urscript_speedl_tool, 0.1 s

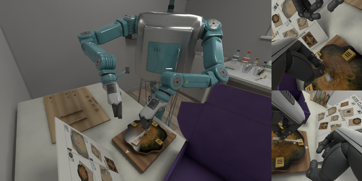R -48 356 412, 17 98 3, 17 0 -98, 11, tips 17 29 106, 17 65 108, 6 44 74. L 63 404 391, -1 100 -1, 71 1 70, 0, tips 14 -39 123, 21 -46 124, 7 -44 66. Base. Camera 1288, 2 50 87, 100 -5 0

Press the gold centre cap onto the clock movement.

speedl(in_tool([0.000, 0.000, 0.000, 0.00, 0.00, 0.00]), a=5) # right
rq_move(226) # right
set_thumb([0.000, 0.000, 0.000]) # right
set_index([0.000, 0.000, 0.000]) # right
set_middle([0.000, 0.000, 0.000]) # right
speedl(in_tool([-0.004, -0.003, 0.023, 0.00, 0.00, 0.00]), a=5) # left
rq_move(255) # left
set_thumb([0.000, -0.012, 0.008]) # left
set_index([0.000, 0.000, 0.000]) # left
set_middle([0.000, -0.010, -0.003]) # left
set_base([0.000, 0.000, 0.00])
